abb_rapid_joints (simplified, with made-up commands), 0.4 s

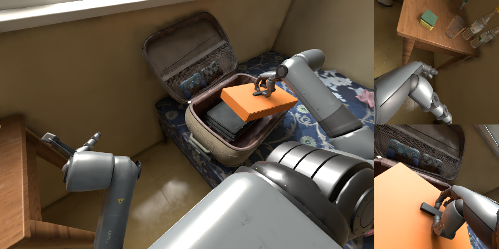R joints -38 54 49 113 63 -71 10, 330 -659 295, -2 1 -100, 90 -43 -2, 4, tips 16 31 108, 25 59 110, 6 45 63, -14 43 56. L joints 6 2 -46 125 -37 -101 156, 498 58 315, 84 -35 -42, -5 -81 58, 96, tips 17 13 122, 29 -106 123, 6 -107 125, -18 -107 121. Torso joints 472. Base. Head -38 50. Camera 112 -50 722, 51 -40 -77, -62 -79 0
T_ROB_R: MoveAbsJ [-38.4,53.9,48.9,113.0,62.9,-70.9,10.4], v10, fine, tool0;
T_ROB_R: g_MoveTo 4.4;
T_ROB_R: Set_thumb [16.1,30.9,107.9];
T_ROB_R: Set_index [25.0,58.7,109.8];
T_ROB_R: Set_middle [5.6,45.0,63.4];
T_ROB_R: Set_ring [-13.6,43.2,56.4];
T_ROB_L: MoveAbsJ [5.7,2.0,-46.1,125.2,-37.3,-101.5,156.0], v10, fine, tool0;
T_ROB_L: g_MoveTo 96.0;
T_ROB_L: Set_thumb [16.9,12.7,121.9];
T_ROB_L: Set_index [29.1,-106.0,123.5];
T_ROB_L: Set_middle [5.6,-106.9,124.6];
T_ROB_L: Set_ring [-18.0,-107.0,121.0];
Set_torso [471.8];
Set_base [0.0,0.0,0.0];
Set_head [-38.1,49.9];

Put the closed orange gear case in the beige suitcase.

T_ROB_R: MoveAbsJ [-38.6,54.1,49.6,113.5,63.2,-71.5,10.6], v150, fine, tool0;
T_ROB_R: g_MoveTo 0.0;
T_ROB_R: Set_thumb [20.2,47.6,99.0];
T_ROB_R: Set_index [24.0,42.6,98.7];
T_ROB_R: Set_middle [5.6,45.0,63.3];
T_ROB_R: Set_ring [-13.5,43.3,56.4];
T_ROB_L: MoveAbsJ [5.4,2.2,-46.2,125.6,-37.4,-101.4,156.0], v150, fine, tool0;
Set_base [50.6,0.1,0.2];
Set_head [-38.0,49.9];
